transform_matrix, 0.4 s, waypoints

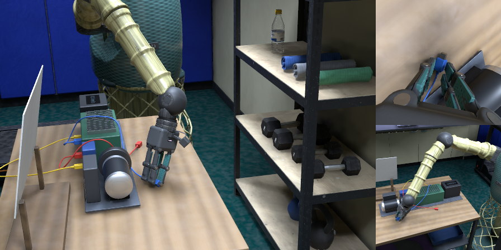R 935 -187 826, 19 -35 -92, 47 -79 40, 25. Base. Camera 2350 -499 1530, -90 27 -35, 30 95 -3
matrix: 0.861 0.470 0.194 0.935 0.508 -0.788 -0.346 -0.187 -0.010 0.397 -0.918 0.826; gripper: 0.025
base: 0.000 0.000 0.000

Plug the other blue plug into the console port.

matrix: 0.861 0.470 0.194 0.935 0.508 -0.789 -0.346 -0.187 -0.010 0.397 -0.918 0.826; gripper: 0.018
